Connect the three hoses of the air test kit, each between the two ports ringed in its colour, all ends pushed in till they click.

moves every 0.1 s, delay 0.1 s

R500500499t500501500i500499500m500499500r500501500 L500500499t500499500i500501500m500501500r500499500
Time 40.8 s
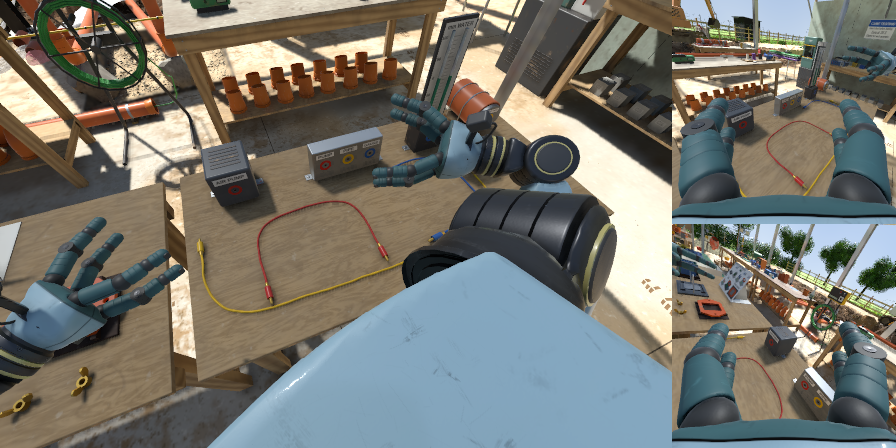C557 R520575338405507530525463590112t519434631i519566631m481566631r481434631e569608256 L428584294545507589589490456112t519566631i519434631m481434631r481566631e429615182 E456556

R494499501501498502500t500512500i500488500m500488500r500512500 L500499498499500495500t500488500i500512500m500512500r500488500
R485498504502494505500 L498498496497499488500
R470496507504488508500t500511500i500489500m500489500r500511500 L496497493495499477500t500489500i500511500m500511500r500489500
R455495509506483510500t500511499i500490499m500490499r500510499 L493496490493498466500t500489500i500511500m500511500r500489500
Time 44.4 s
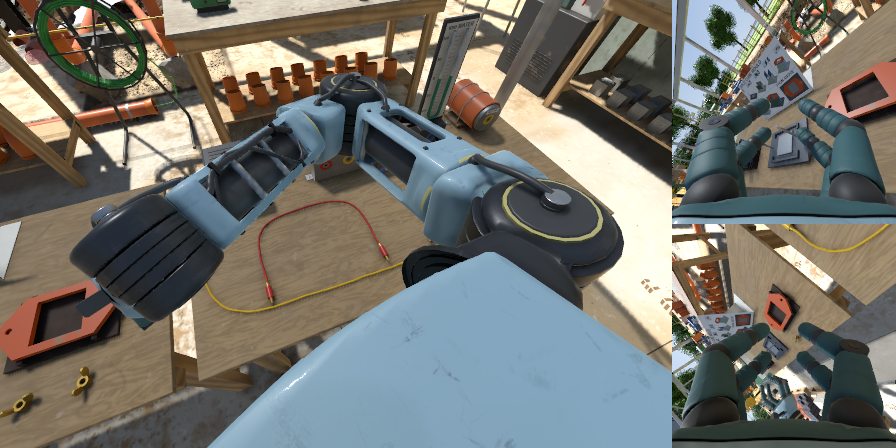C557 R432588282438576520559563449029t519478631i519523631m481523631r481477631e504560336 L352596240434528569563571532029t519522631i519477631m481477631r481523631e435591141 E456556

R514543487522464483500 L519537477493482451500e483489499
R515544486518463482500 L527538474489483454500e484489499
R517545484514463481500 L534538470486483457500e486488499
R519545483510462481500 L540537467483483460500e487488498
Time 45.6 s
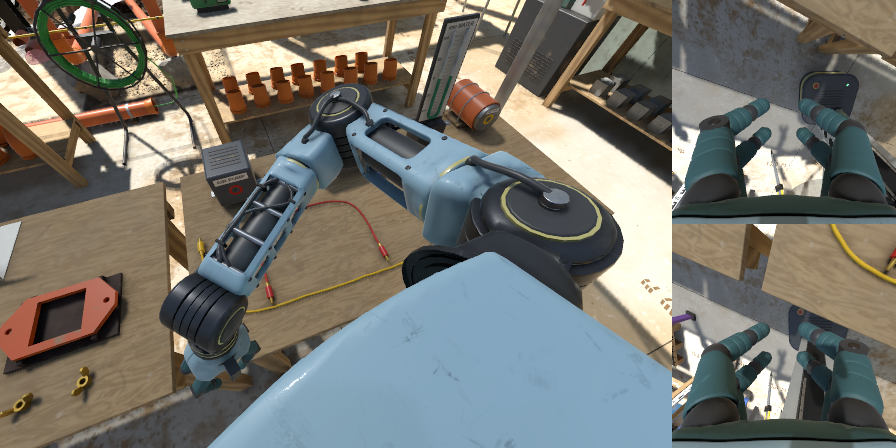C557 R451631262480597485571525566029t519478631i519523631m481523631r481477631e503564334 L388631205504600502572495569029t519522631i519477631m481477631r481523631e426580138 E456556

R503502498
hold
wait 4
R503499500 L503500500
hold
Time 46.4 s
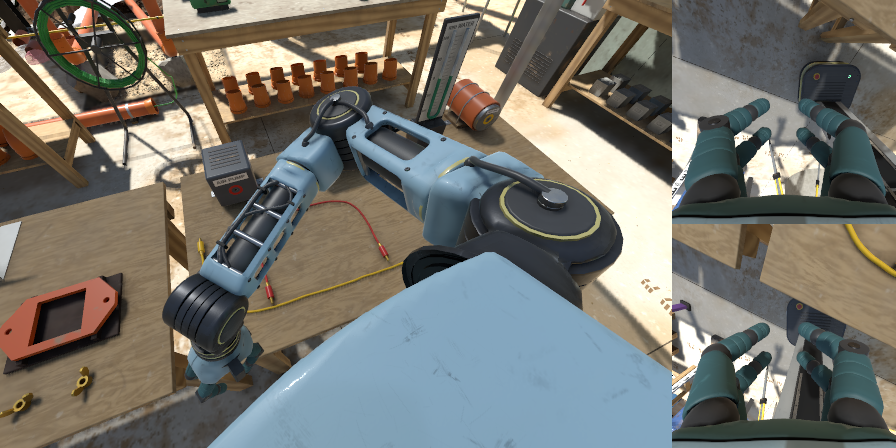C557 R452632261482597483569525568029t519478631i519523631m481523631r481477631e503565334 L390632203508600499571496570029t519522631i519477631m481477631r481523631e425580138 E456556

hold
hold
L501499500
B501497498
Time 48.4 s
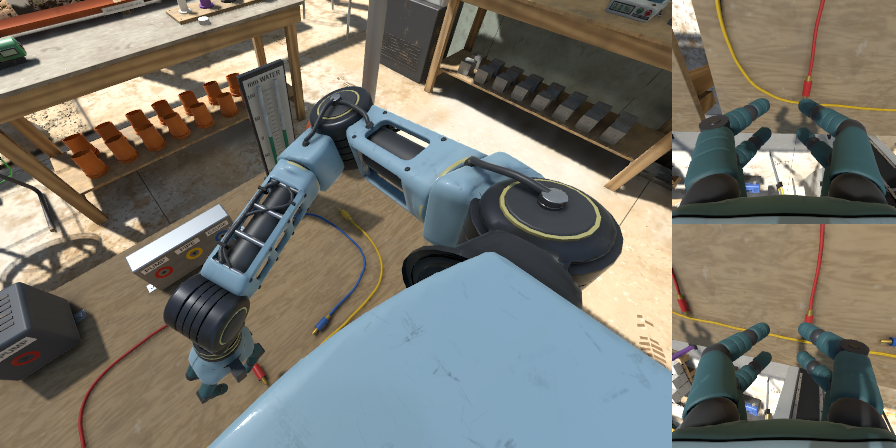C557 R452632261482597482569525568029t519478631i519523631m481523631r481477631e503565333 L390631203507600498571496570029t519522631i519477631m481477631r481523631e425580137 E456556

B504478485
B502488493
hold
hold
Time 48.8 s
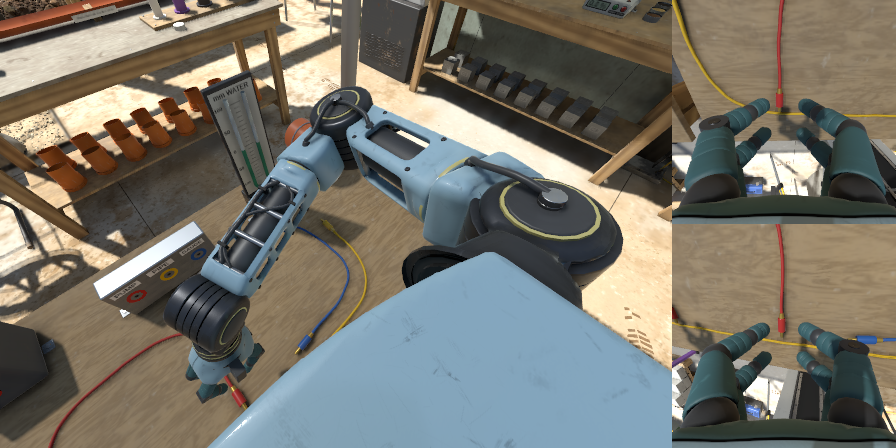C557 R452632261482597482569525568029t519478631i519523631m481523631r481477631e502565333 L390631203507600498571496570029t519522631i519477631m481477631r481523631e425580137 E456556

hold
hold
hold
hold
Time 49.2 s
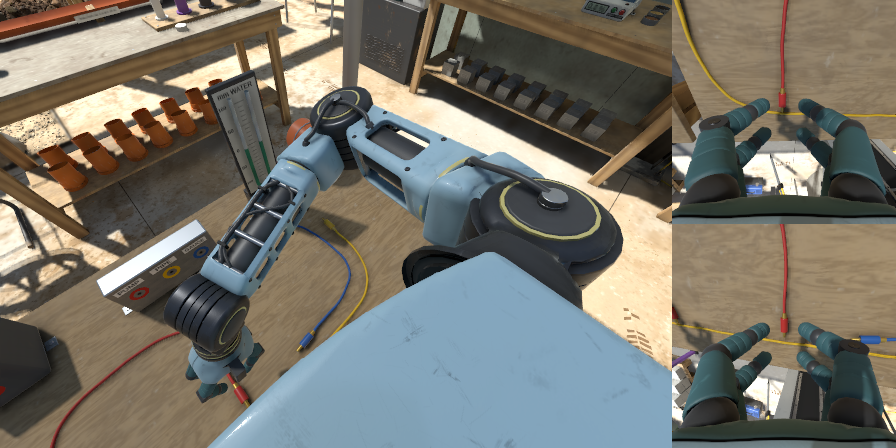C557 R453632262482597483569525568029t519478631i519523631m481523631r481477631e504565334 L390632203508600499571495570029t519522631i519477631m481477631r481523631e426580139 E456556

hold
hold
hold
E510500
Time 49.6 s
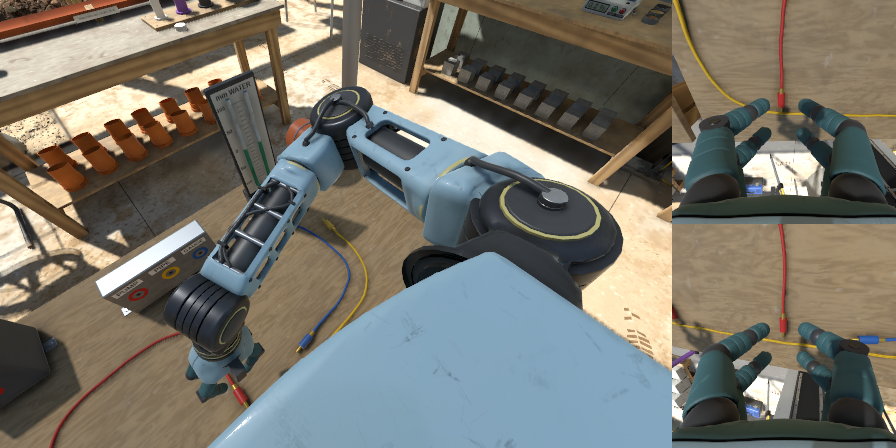C557 R452632261482597483569525568029t519478631i519523631m481523631r481477631e503565334 L390632203507600499571496570029t519522631i519477631m481477631r481523631e425580138 E456556

E535501
E569501
E601502
E621502
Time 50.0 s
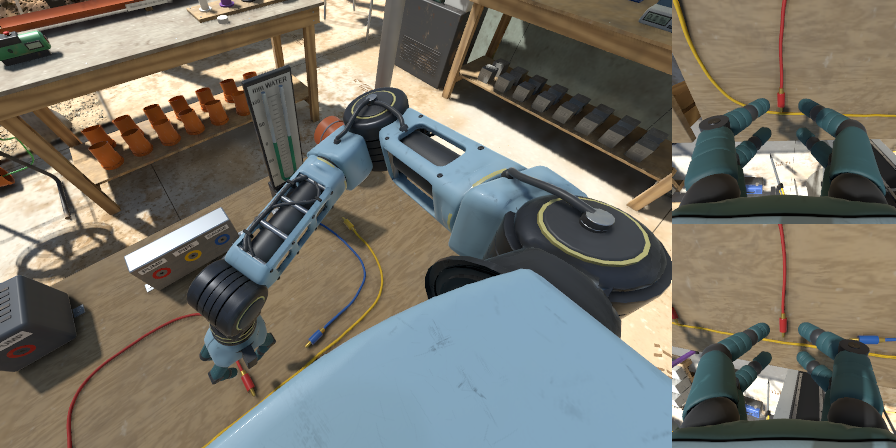C557 R458632269479597486579525555029t519478631i519523631m481523631r481477631e520565332 L387632222507600497582496557029t519522631i519477631m481477631r481523631e411580152 E465557

E624503
E609502
E578502
hold
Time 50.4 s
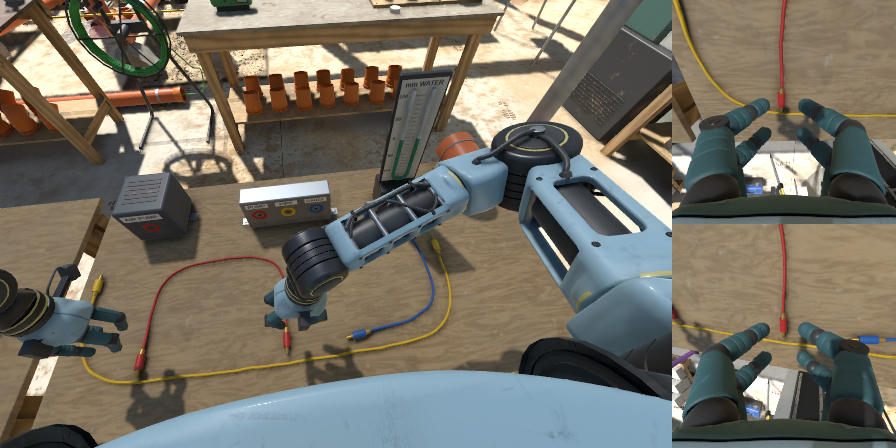C557 R481632284475597497596525511029t519478631i519523631m481523631r481477631e566565309 L396631276505600494599496511029t519522631i519477631m481477631r481523631e383580204 E494557

hold
hold
hold
hold
hold
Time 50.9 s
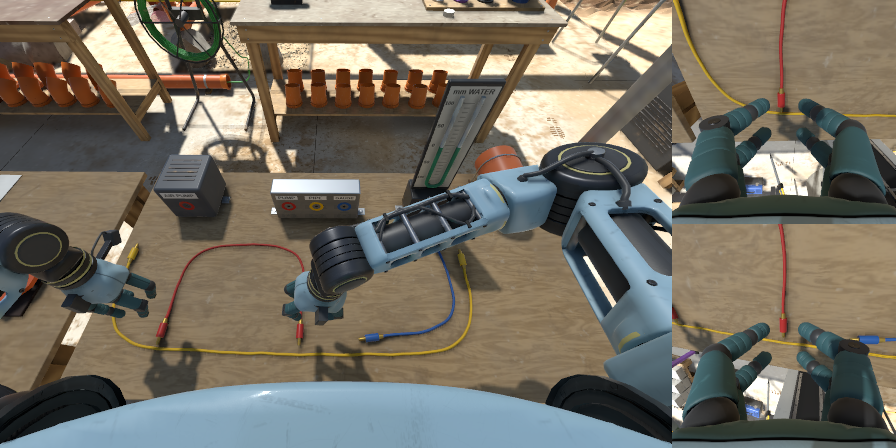C558 R486632285475597500597525501029t519478631i519523631m481523631r481477631e573565302 L401631287504600494600496501029t519522631i519477631m481477631r481523631e381579216 E500557

hold
R499504499500500499500 L501503499
R497509499500500497500 L501509498501500501500
R493517499501501493500 L501518497503500501500
R490524500501501490500 L501525497504500502500
R487529500501501488500 L501531496504501502500
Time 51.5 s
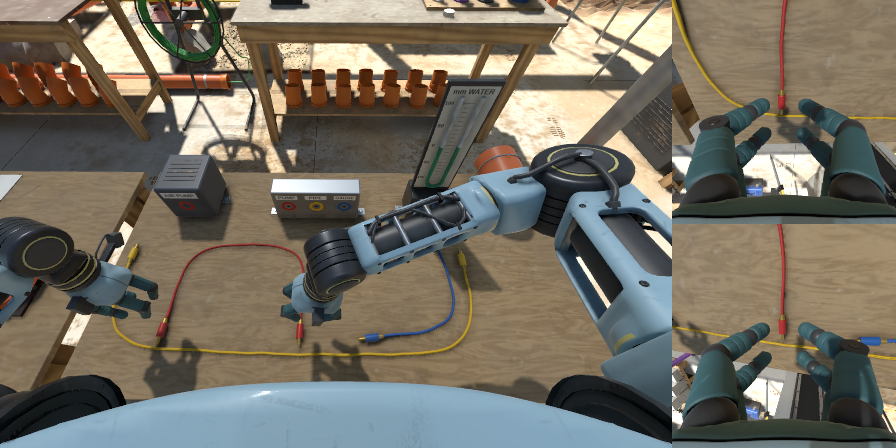C558 R485635285479598500598521500029t519478631i519523631m481523631r481477631e570566302 L401634287504600495600496501029t519522631i519477631m481477631r481523631e381580215 E500557

R487532499501501488500 L501533496504501503500
R488532499501501489500 L501533496504500502500
R490530499502501490500 L502531497504500502500e503502496
R493527499501501493500 L502527498
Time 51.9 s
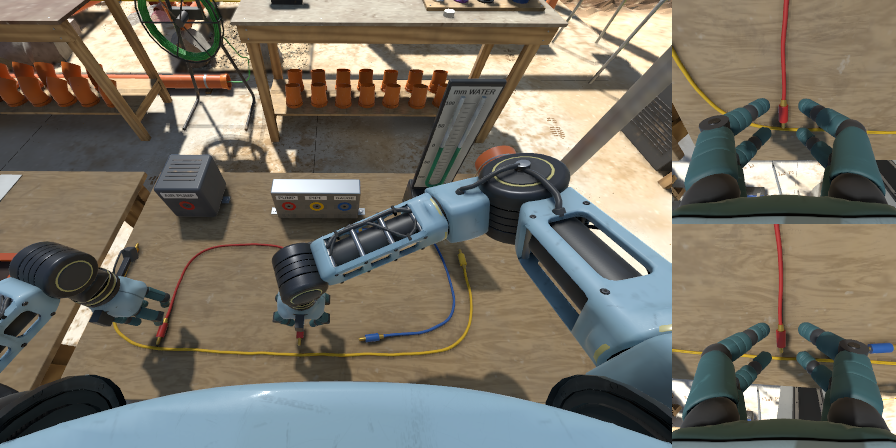C558 R481646285493600501600507499029t519478631i519523631m481523631r481477631e556571302 L401646286501600499600499500029t519522631i519477631m481477631r481523631e384582212 E500557

R496523499501500496500 L501523498
R499518499 L501517499
R501512500 L501511499
R501506499 L501505499
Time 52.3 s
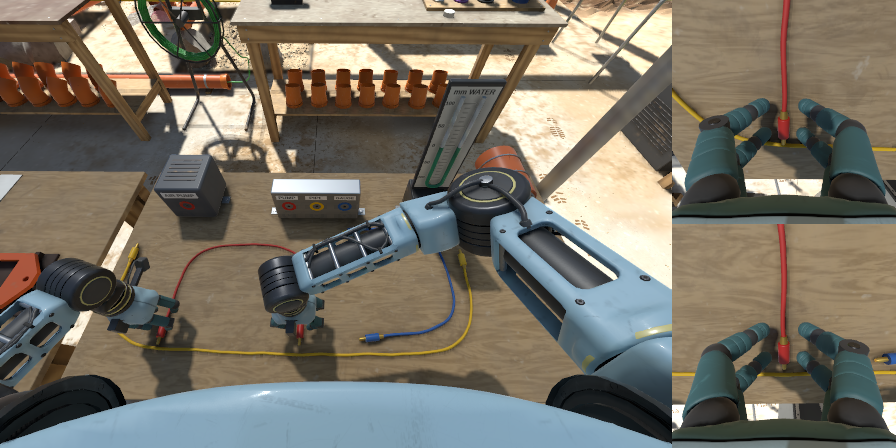C558 R479655286500600502600500499029t519478631i519523631m481523631r481477631e549575300 L401655285500600501600500500029t519522631i519477631m481477631r481523631e384583212 E500557

hold
L501500499
hold
hold
R501500500
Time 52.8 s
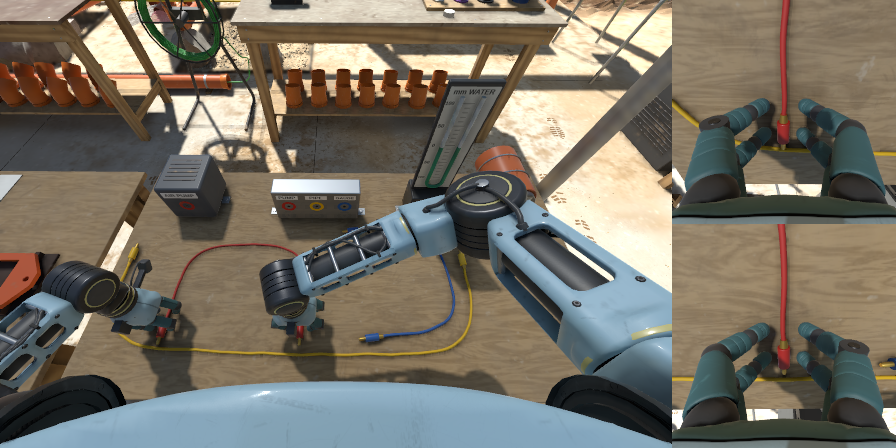C558 R479657285500600502600500499029t519478631i519523631m481523631r481477631e549575300 L401657286500600502600500500029t519522631i519477631m481477631r481523631e384583212 E500557

R501502500 L501501499
R501503499 L501503499
R501505499 L501505499
R501505499 L501505499
R501505499 L501505499
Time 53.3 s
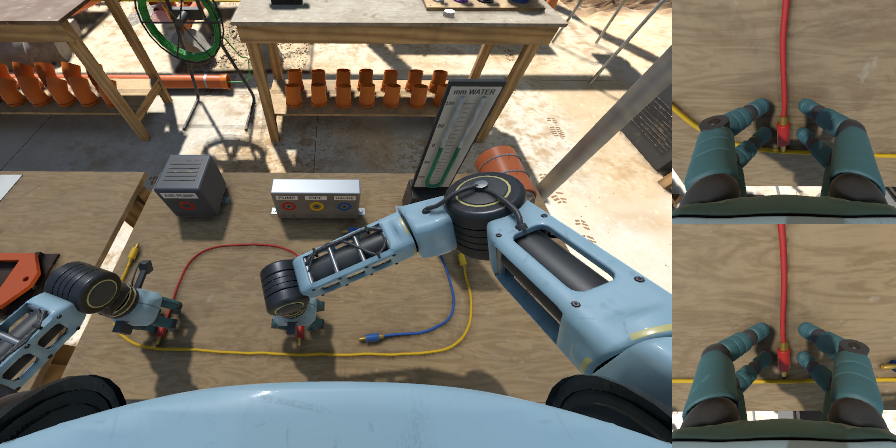C558 R479658286500600502600500499029t519478631i519523631m481523631r481477631e549576300 L401658285500600502600500500029t519522631i519477631m481477631r481523631e384583212 E500557

R501505498 L501504499
R501499499 L501499499
hold
hold
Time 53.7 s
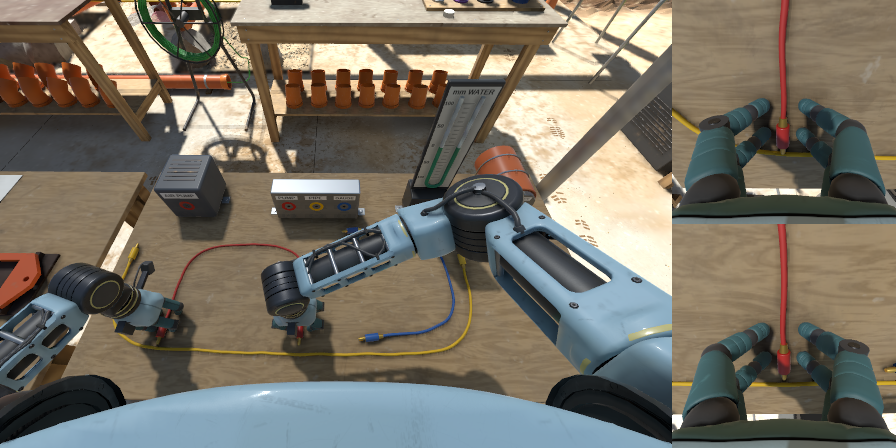C558 R478659286500600502600500499029t519478631i519523631m481522631r481477631e548577300 L401659286500600501600500500029t519522631i519477631m481477631r481522631e384584213 E500557

hold
hold
hold
R501501498 L501501500
R501502498t500506500i500494500m500494500r500506500 L500502500501500500500t500493500i500506500m500506500r500494500
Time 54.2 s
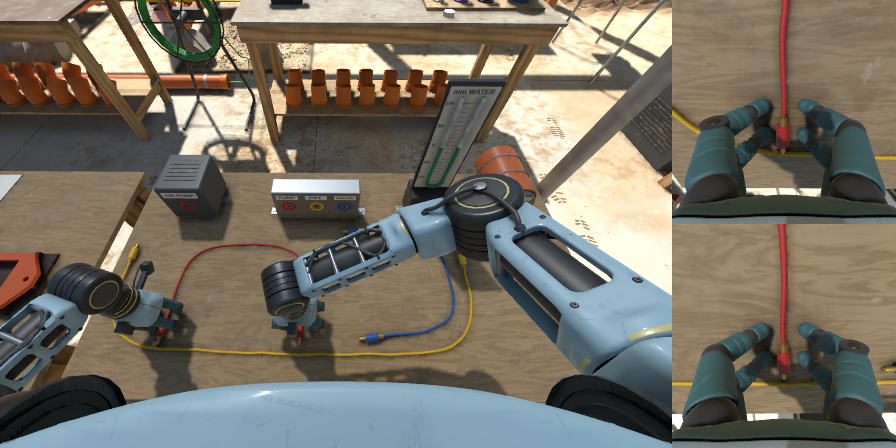C558 R479658286500600502600500499029t519478631i519523631m481523631r481477631e549576300 L401659285500600502600500500029t519522631i519477631m481477631r481523631e384584212 E500557

Rt500505499i500495499m500495499r500505499 Lt500496499i500506499m500506499r500494499
Rt500515494i500477491m500477491r500522491 Lt500484494i500523491m500524491r500476491
Rt500526486i500462477m500461477r500539477 Lt500473486i500539476m500540476r500460476
Rt500531480i500456465m500456465r500544465 Lt500468480i500544465m500545465r500455465
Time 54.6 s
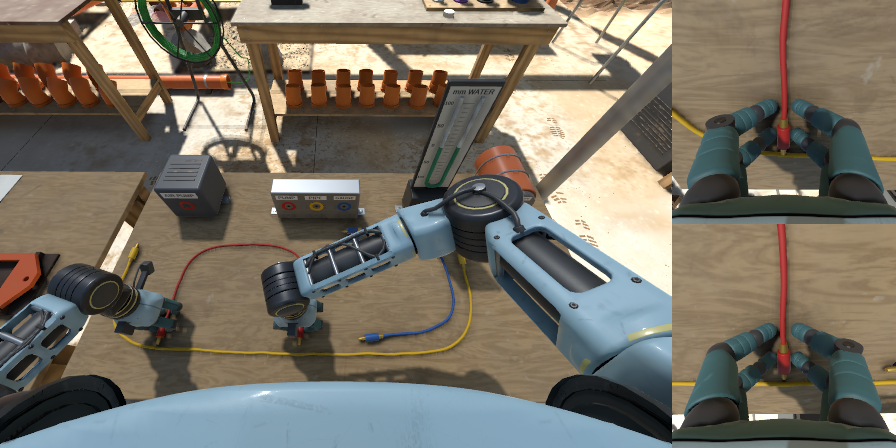C558 R478659285500600502600500499005t519488628i519510628m481513629r481486629e548577300 L401659286500600502600500500004t519511628i519491628m481487629r481513629e384584213 E500557

Rt500525484i500465471m500458467r500542467 Lt500474483i500536469r500457465
Li500536470
Rt500525484
hold
Rm500458466 Lt500474483
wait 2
Le507508496
Le519522491
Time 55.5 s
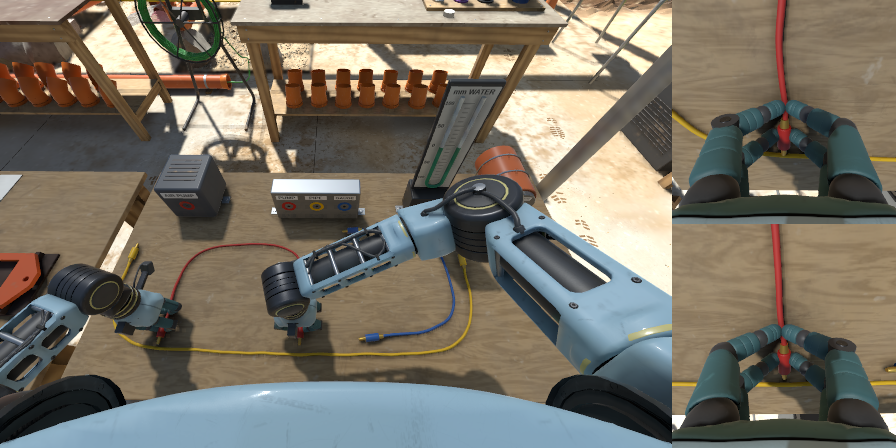C558 R479659285500600502600500499000t519491627i519505626m481512628r481488628e548577300 L401659286500600502600500500000t518509627i519493627m481488629r481513629e384584213 E500557

Le531534488
Le539539488
Le543539492
L501500499500500501500e545536496
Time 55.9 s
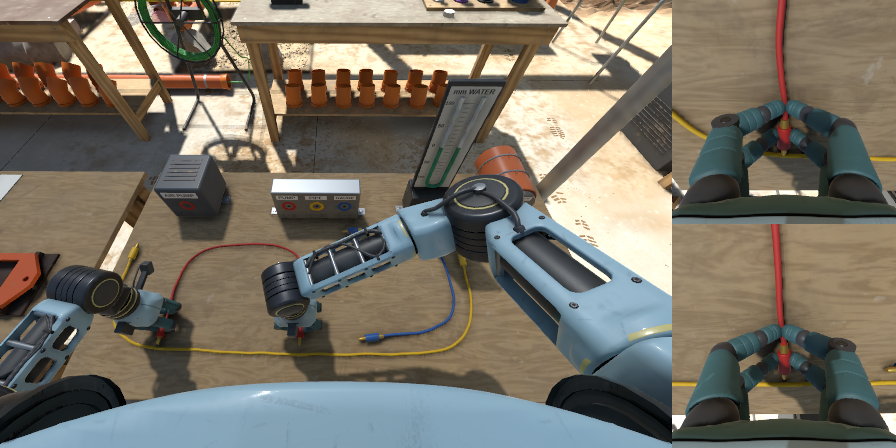C558 R479659285500600502600500499000t519490627i519505626m481512628r481488628e548577300 L401659286500600502600500500000t518509627i519494627m481488629r481513629e393593209 E500557

R501499499 L501499499e537528499
R501495499 L501495499e519514500
R501490500501501501500 L501490499500501501500e502502500
R501482500501503502500 L501482500500503500500e493496501
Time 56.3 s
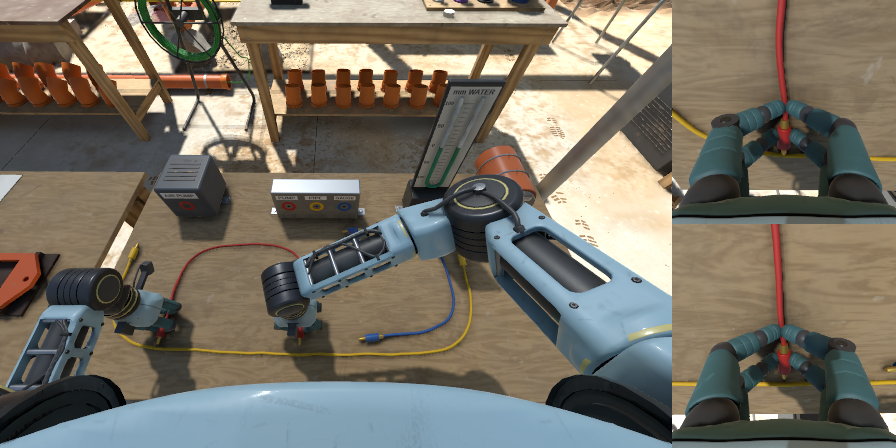C558 R479659285500600502600500499000t519490627i519505626m481512628r481488628e548576300 L401659286500600502600500500000t518509628i519494627m481488629r481513629e406603208 E500557

R500475501502508504500 L501474501500508500500e488493503
R500468502503514508500 L501466503500514501500m500542466
R501464503504520512500 L501460506500522501500
R501461505504526516500 L500456508499530501500e468481515
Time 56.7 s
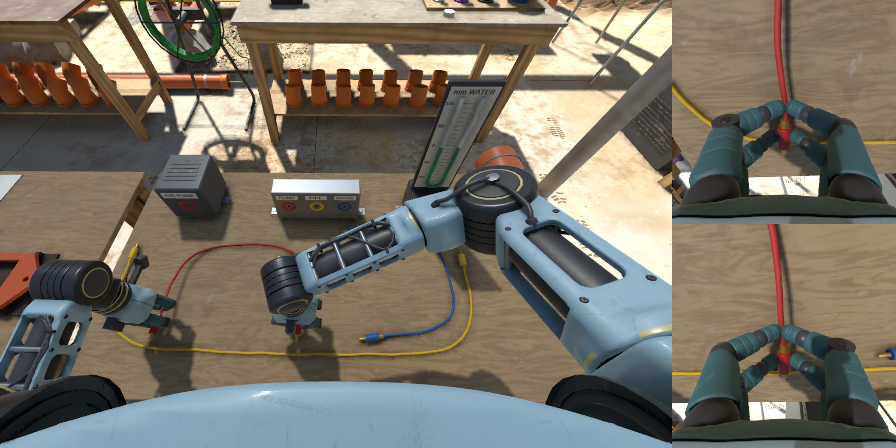C558 R479651286496600504599505491000t519490627i519505626m481512628r481488628e552573301 L401651286500600502600500491000t518509628i519494627m481488629r481513629e403602209 E500557

R500460506503530519500 L500454510499535501500e456467518
R499460506502533521500 L500453510499538501500e454460520
R499460506501533523500 L500455511498539500500e464468522
R500461507499533524500 L500459511498539501500
